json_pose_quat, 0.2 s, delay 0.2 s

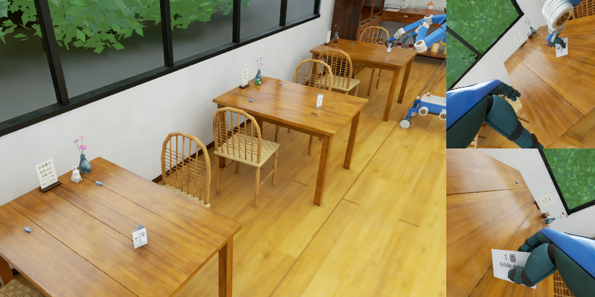R 692 -216 86, 0 -28 -96, 100 0 0, 25, tips 15 25 125, 21 62 125, 4 67 125. L 431 95 224, 0 0 -100, -100 0 0, 96, tips 15 12 123, 21 -106 124, 4 -106 125. Base. Camera -320 4600 1235, 51 -71 -49, -81 -58 0
{"right": {"position": [0.692, -0.216, 0.086], "rotation": [0.100, 0.701, 0.699, -0.100], "gripper": 0.025, "thumb": [0.015, 0.025, 0.125], "index": [0.021, 0.062, 0.125], "middle": [0.004, 0.067, 0.125]}, "left": {"position": [0.431, 0.095, 0.224], "rotation": [0.001, 0.707, -0.707, -0.001], "gripper": 0.096, "thumb": [0.015, 0.012, 0.123], "index": [0.021, -0.106, 0.124], "middle": [0.004, -0.106, 0.125]}, "base": [0.000, 0.000, 0.000]}

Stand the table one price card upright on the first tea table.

{"right": {"position": [0.659, -0.217, 0.089], "rotation": [-0.012, 0.710, 0.704, 0.009], "gripper": 0.010, "thumb": [0.015, 0.036, 0.122], "index": [0.020, 0.056, 0.123], "middle": [0.005, 0.063, 0.124]}}
